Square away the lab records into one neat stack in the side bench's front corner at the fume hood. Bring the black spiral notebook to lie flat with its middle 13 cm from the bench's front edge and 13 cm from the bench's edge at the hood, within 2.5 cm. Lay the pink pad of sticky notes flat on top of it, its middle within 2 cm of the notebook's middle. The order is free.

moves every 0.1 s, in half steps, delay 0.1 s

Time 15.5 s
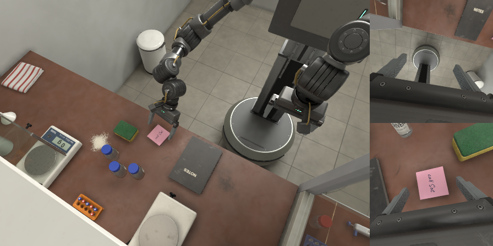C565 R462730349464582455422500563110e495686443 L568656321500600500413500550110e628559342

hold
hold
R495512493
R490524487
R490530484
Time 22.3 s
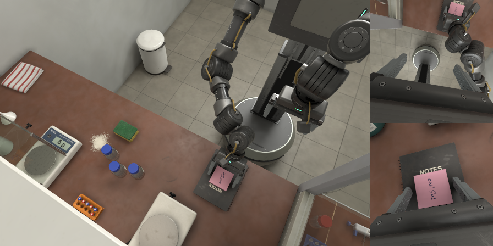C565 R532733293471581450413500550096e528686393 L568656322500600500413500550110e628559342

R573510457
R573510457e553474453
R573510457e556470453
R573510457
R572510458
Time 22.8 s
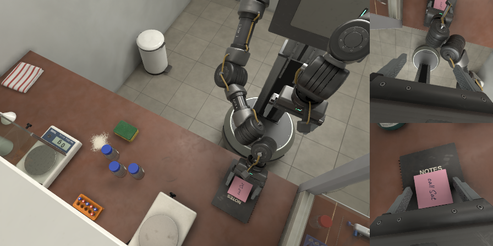C565 R549733282471582450413500550096e542679381 L568656322500600500413500550110e628559342

R562510463
R550510472
R528510485
hold
R501510498
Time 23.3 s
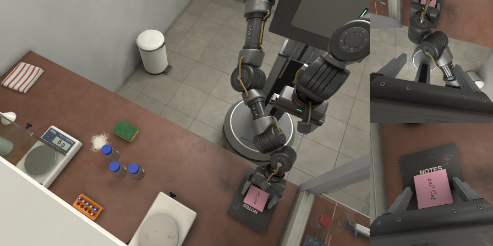C565 R559733276471581450413500550096e552674375 L568656322500600500413500550110e628559342

hold
hold
R505488504501500498500
R507466511
R504442532
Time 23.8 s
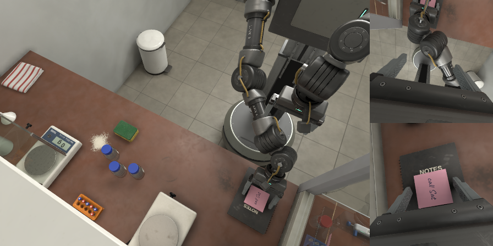C565 R560731277471582450413500550096e550675376 L568656321500600500413500550110e628559342

R499436560
R497440578
R494448581
R494462566
R495476546
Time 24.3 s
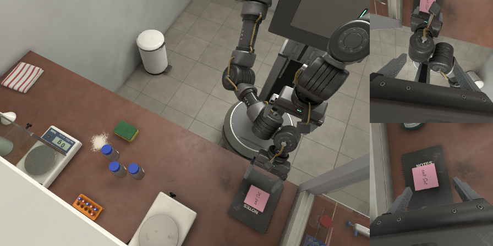C565 R559717293472582450413501550096e545689388 L568656322500600500414500550110e628559342

R498488524
hold
hold
hold
hold
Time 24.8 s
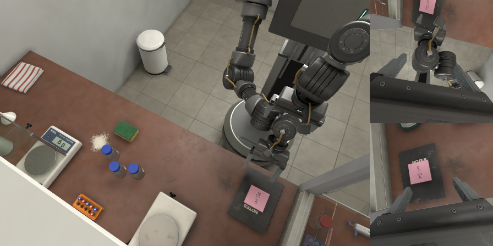C565 R559714297472582450413500550096e546691390 L568656321500600500413500550110e628559342

R500500500
hold
hold
hold
hold
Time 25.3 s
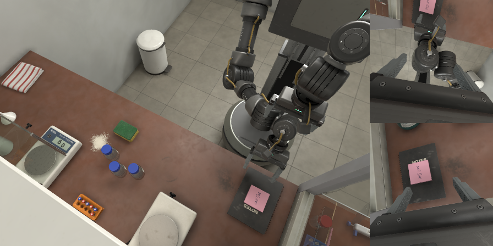C565 R559714297472582450413500550096e546691390 L568656321500600500413500550110e628559342

done
